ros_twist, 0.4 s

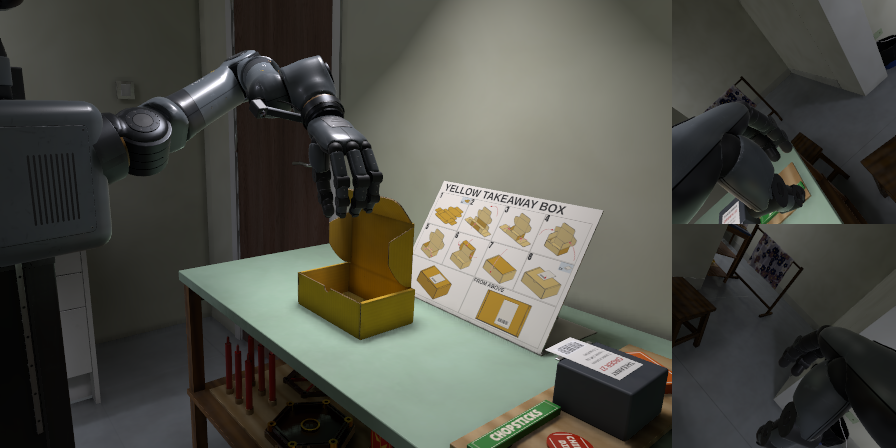R 596 -400 1009, 20 1 -98, 98 9 20, 70, tips 17 3 123, 27 89 125, 6 90 124, -16 90 121. L 513 270 1118, 19 -8 -98, -91 37 -21, 40, tips 17 -19 124, 26 -75 125, 6 -75 124, -15 -75 121. Base. Camera 969 -265 1261, -63 74 -23, 76 65 2

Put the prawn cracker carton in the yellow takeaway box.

right_twist: {linear: {x: 0.001, y: 0.001, z: 0.001}, angular: {x: 0.00, y: 0.00, z: 0.00}}
right_gripper: {position: 0.070}
right_thumb: {thumb_x: 0.000, thumb_y: 0.000, thumb_z: 0.000}
right_index: {index_x: 0.000, index_y: 0.000, index_z: 0.000}
right_middle: {middle_x: 0.000, middle_y: 0.000, middle_z: 0.000}
right_ring: {ring_x: 0.000, ring_y: 0.000, ring_z: 0.000}
left_twist: {linear: {x: -0.002, y: 0.001, z: 0.000}, angular: {x: 0.00, y: 0.00, z: 0.00}}
left_gripper: {position: 0.040}
left_thumb: {thumb_x: 0.000, thumb_y: 0.000, thumb_z: 0.000}
left_index: {index_x: 0.000, index_y: 0.000, index_z: 0.000}
left_middle: {middle_x: 0.000, middle_y: 0.000, middle_z: 0.000}
left_ring: {ring_x: 0.000, ring_y: 0.000, ring_z: 0.000}
cmd_vel: {linear: {x: 0.060, y: 0.004}, angular: {z: 0.359}}
